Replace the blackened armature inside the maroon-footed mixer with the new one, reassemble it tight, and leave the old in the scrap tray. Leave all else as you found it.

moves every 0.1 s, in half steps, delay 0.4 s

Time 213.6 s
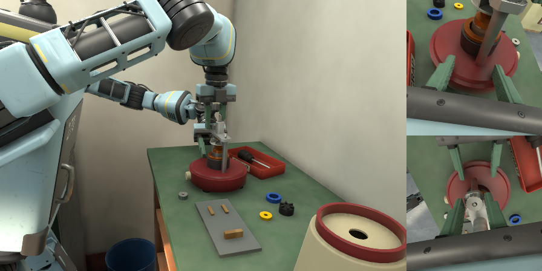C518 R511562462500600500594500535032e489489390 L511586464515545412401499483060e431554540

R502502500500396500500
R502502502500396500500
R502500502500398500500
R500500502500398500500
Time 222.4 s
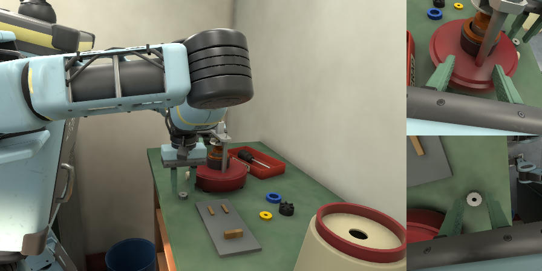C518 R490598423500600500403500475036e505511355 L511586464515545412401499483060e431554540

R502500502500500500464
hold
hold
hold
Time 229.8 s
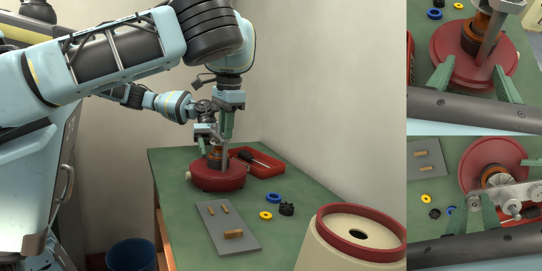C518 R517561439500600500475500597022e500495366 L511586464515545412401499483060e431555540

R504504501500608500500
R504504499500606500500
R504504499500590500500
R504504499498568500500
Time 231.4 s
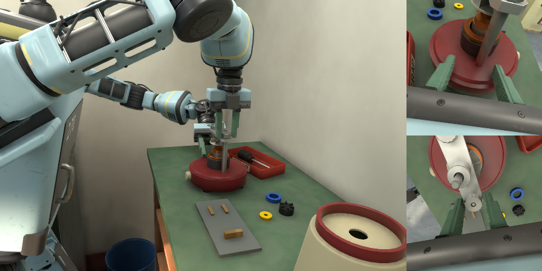C518 R518562439500600500598500521032e496485369 L511586464515545412401499483060e431554540

R502500500500396500500
R502500500500390500500
R500502502500388500500
R500502502500388502500
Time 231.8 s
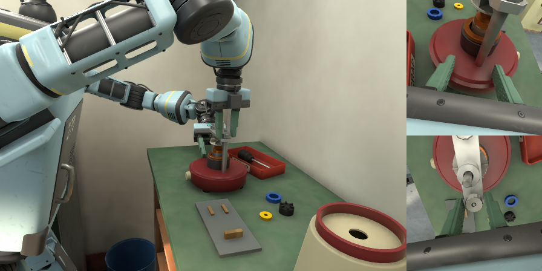C518 R518562440500600500588500547032e496486369 L511586464515545412401499483060e431554540

R502502502500388500500
R502502502500388500500e505514497
R502502502500386500500
R500500502500386500500
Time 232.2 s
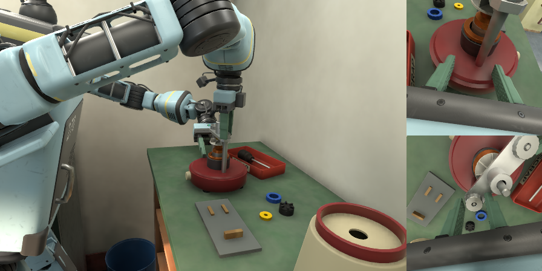C518 R518562439500600500526500597032e499491367 L511586464515545412401499483060e431555540

R502502500500388500500
R502502500500388500500
R502502500500386500500
R500502502500386500500
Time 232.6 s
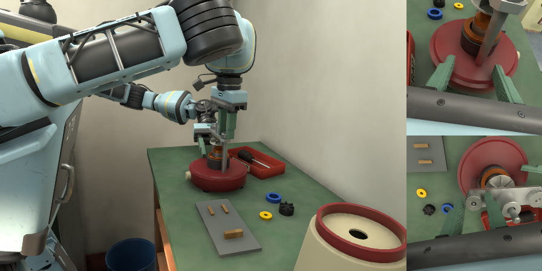C518 R518562440500600500446500584032e500495366 L511586464515545412401499483060e431554540

R500500502500386500500e504512499
R500502502500388500500
R502502500500388500500
R502502500500386500500
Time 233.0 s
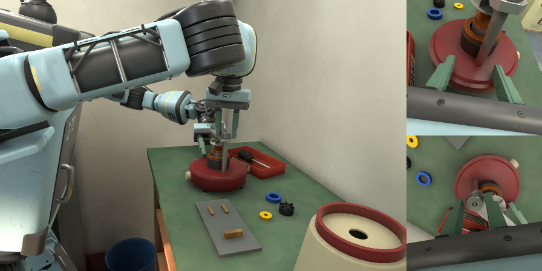C518 R518562439500600500401500516032e502500365 L511586464515545412401499483060e431554540

R502500502500386500500
R500500502498388500500e500508502
R502502502498388500500
R502502502500386500500
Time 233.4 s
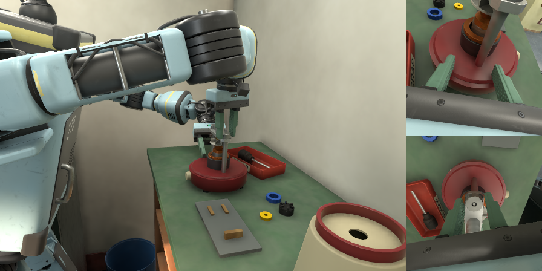C518 R518562439500600500422500438032e503503364 L511586464515545412401499483060e431555540

R502502500500386502500
R502500500500388500500
R500502502500392500500
R500502502500406500500
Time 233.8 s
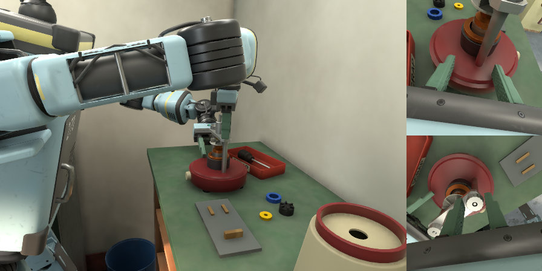C518 R518562440500600500494500400032e504506364 L511586464515545412401499483060e431554540

R502500502500428500500e500500500
R502500500500460500500
R502502500500486500500
hold
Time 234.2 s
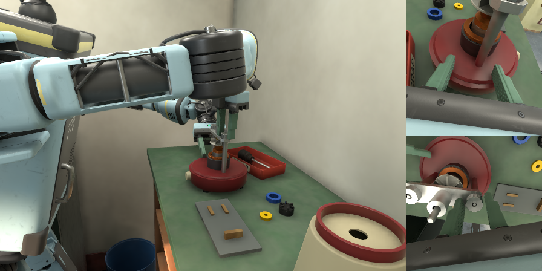C518 R518562439500600500568500427032e504509364 L511586464515545412401499483060e431554540

R502502502500500500468
hold
hold
hold
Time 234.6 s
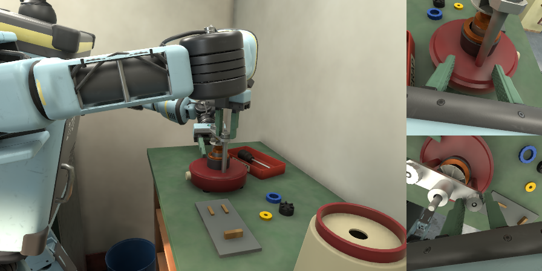C518 R518562439500600500584500446032e504509364 L511586464515545412401499483060e431554540

R500500500498506500500
R500500500498528500500
R500500500500554500500
R500500502500582500500
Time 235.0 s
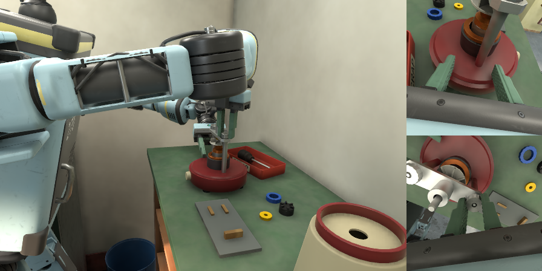C518 R518562439500600500584500446022e504509364 L511586464515545412401499483060e431554540

R500500502500602500500
R500500502500610500500e497486503
R500500502500612500500
R500500502500614500500
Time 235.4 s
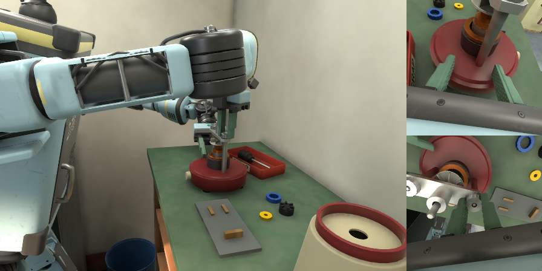C518 R518562439500600500566500425022e504509364 L511586464515545412401499483060e431554540

R500500502500614500500
R500500502500614500500e497484503
R500500502500612500500
R500500502500612500500
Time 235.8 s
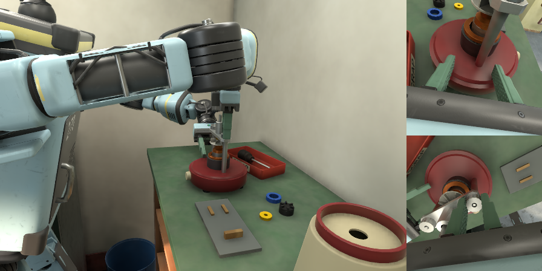C518 R518562439500600500491500400022e504506364 L511586464515545412401499483060e431554540

R500500502500614500500
R500500502500614500500e497484503
R501500504500614500500
R503500503500614500500
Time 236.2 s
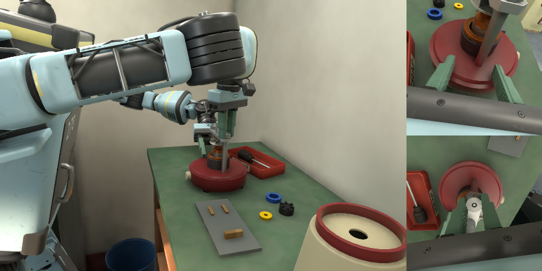C518 R518562439500600500420500440022e503504364 L511586464515545412401499483060e431554540

R503500503500612500500e493478504
R503500503500612500500
R503500503500614500500
R502500502500614500500
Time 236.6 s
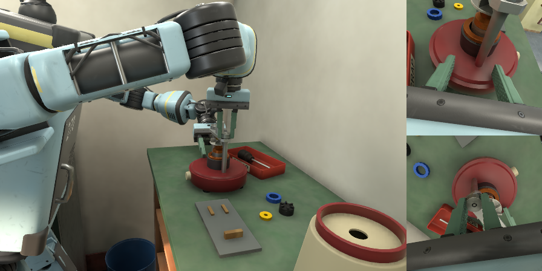C518 R518562439500600500402500520022e502501365 L511586464515545412401499483060e431554540

R502500502500614500500
R502500502500612500500e491478506
R504500501500612500500
R504500501500614500500
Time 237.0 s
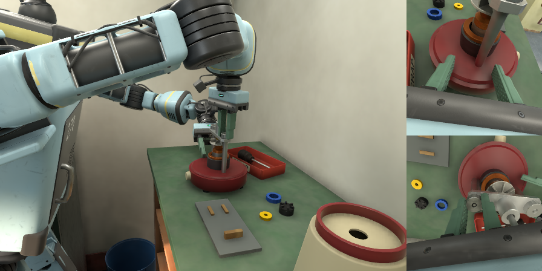C518 R517562439500600500449500586022e501497365 L511586464515545412401499483060e431554540

R504500501500614500500
R504500501500614500500e486472511
R504500501500610500500
R504500499500592500500
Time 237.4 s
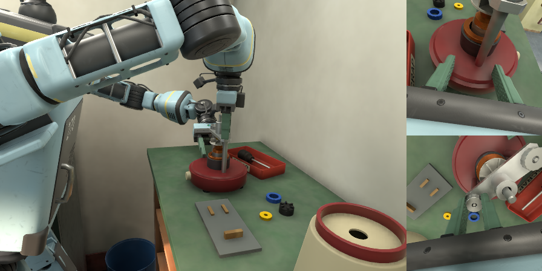C518 R517562439500600500529500596022e499493366 L511586464515545412401499483060e431554540

R504500499500572500500
R502500500498540500500
R502500500500514500500
hold
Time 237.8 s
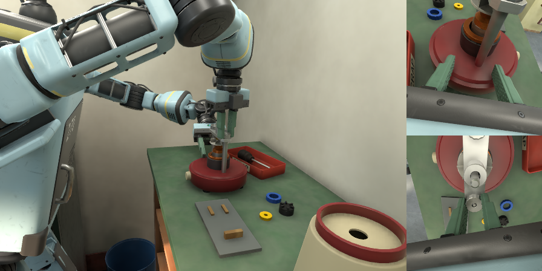C518 R518562440500600500589500545022e497487368 L511586464515545412401499483060e431555540

hold
hold
hold
R504498499
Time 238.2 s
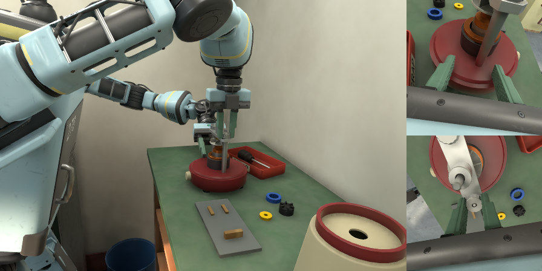C518 R518562440500600500598500521022e495485369 L511586464515545412401499483060e431555540

hold
hold
R504498499500500500510
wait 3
R500502500498486500500
R500502500498460500500
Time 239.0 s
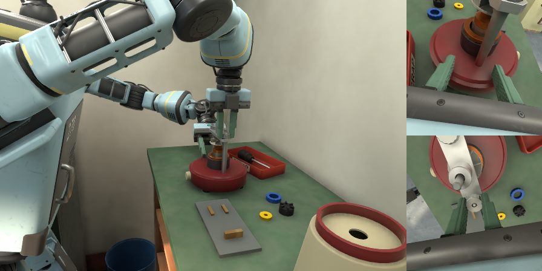C518 R518562440500600500598500521029e495485369 L511586464515545412401499483060e431555540

R500502502500430500500
R502502502500406502500
R502500502500392502500
R502502502500388500500
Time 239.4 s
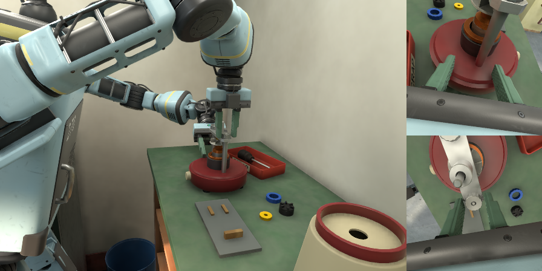C518 R518561439500600499596500529032e496485369 L511586464515545412401499483060e431555540

R500502500502388500500
R500502500500388500500
R502500500500388500500e507518496
R502500502500386500500
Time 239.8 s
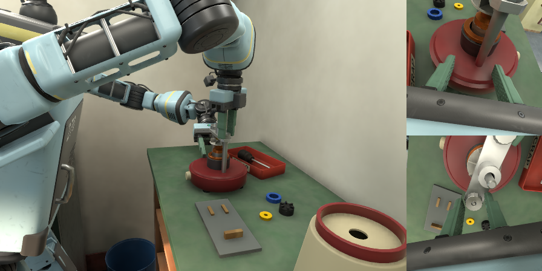C518 R518561439499600500554501584032e498490367 L511586464515545412401499483060e431555540

R502500502500386500500
R502504502500388500500
R502502502500388500500e505514497
R500502502500386502500
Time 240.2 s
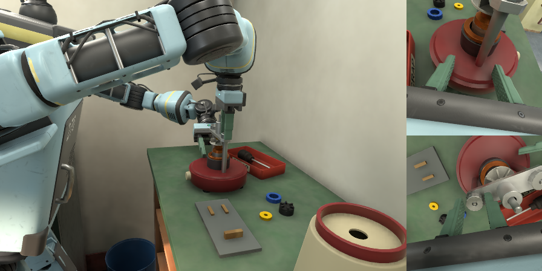C518 R518561439500600500475500597032e500495366 L511586464515545412401499483060e431555540

R500500500500386502500
R502500500500388500500
R502502502500388500500
R500502502500388500500e502512500
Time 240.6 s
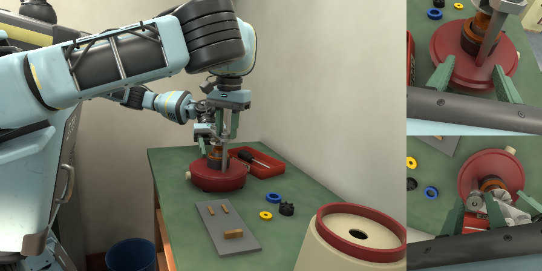C518 R518562439500600500411500546032e502499365 L511586464515545412401499483060e431555540

R500500502500386500500
R502500500500386500500
R502504500500386502500
R502502502500388502500
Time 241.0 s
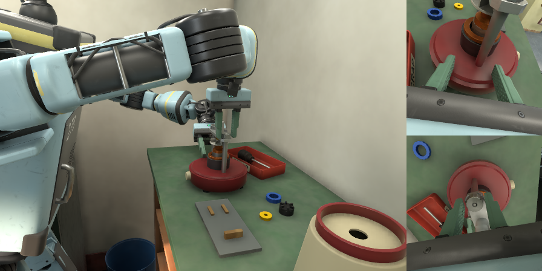C518 R518562439500600500406500465032e503503364 L511586464515545412401499483060e431555540

R502502502500388500500e502508500
R500502502500388500500
R500500500500386500500
R502500500500386500500
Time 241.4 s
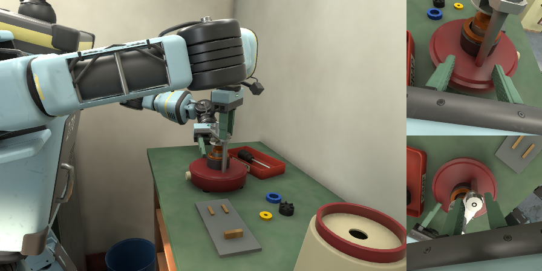C518 R518562439500600500464500407032e504506364 L511586464515545412401499483060e431554540

R502500500500398500500
R502502502500416500500
R502502502500444500468
R500502502500474500500
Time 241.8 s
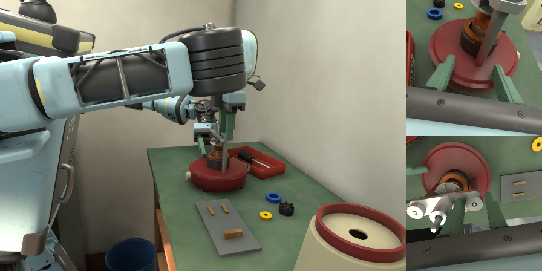C518 R518562439500600500544500410032e504508364 L511586464515545412401499483060e431554540

hold
hold
R502500500500516500500
R502500500500542500500e498490500
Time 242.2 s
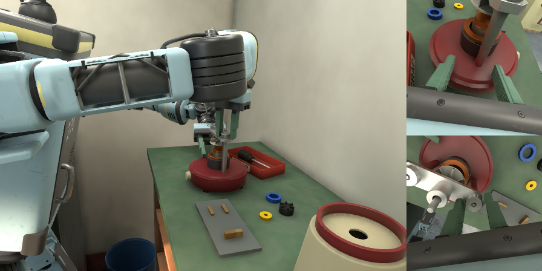C518 R518562439500600500584500445025e504510364 L511586464515545412401499483060e431554540

R502500500500570500500
R502500500500594500500
R502500500500608500500
R502500500500612500500
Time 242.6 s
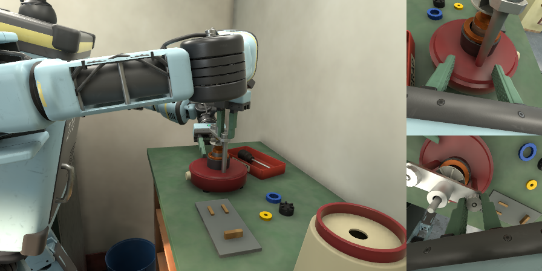C518 R518562439500600500580500439022e504510364 L511586464515545412401499483060e431554540

R502500502500612500500e498484502
R502500502500612500500
R502500502500614500500
R502500502500614500500
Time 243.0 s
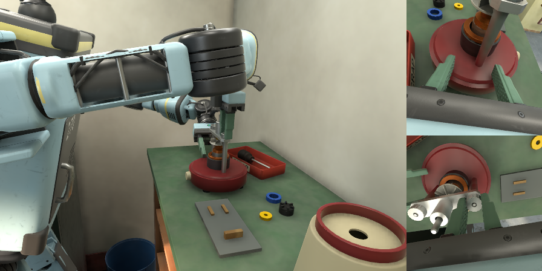C518 R518562439500600500522500402022e504508364 L511586464515545412401499483060e431554540

R502500502500612500500e495482503
R502500502500612500500
R502500502500614500500
R502500502500614500500
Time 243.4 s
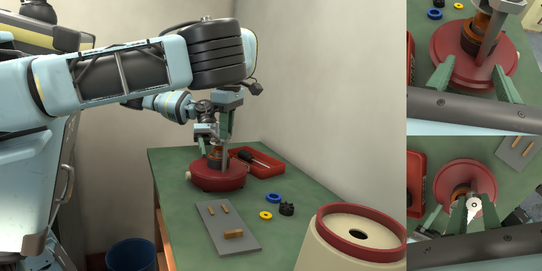C518 R518562439500600500442500419022e504505364 L511586464515545412401499483060e431555540

R502500502500614500500
R502500502500612500500e495480503
R502500502500612500500
R502500502500614500500
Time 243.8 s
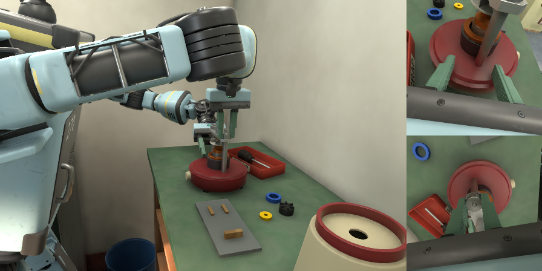C518 R518562439500600500401500488022e503502364 L511586464515545412401499483060e431554540

R502500502500614500500
R502500502500614500500
R502500502500612500500e491478506
R502500502500612500500
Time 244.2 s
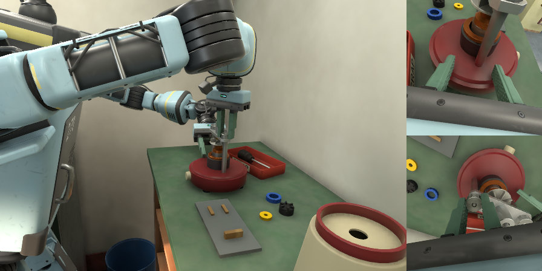C518 R518562439500600500424500565022e502499365 L511586464515545412401499483060e431555540

R504500499500614500500
R504500499500614500500
R504500499500612500500e488474511
R504500499500612500500
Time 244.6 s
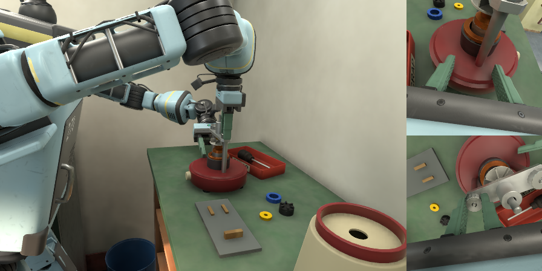C518 R518562439500600500498500600022e500495366 L511586464515545412401499483060e431554540

R504500499500604500500
R504500499500584500500
R504500499500556500500
R504500499500526500500
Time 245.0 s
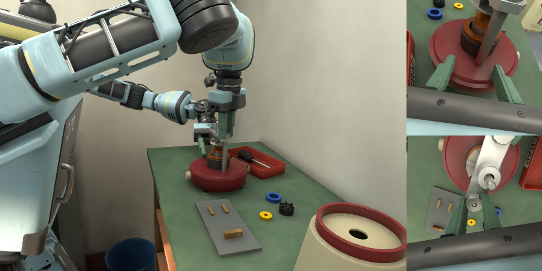C518 R518562439500600500573500569022e498490367 L511586464515545412401499483060e431554540

hold
hold
R504500499500500500510
hold
